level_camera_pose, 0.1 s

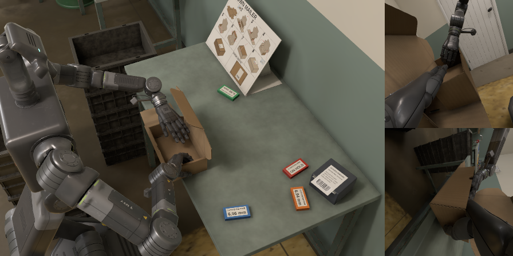R -55 1387 974, 65 73 18, -35 8 94, 7, tips 15 42 124, 21 66 124, 4 63 124, -12 64 121, -27 66 109. L -139 1409 1165, 9 91 -41, -54 39 74, 26, tips 51 -106 74, 27 -144 96, 4 -150 106, -17 -144 98, -41 -122 86. Base. Camera 1415, -2 76 65, 100 3 0
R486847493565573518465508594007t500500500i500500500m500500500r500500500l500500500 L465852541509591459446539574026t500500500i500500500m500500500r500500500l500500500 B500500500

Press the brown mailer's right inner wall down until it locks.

R486847494567571521464507593000t501515494m500499500 L464856541506589456444540573027t501501500m500497496l498496493
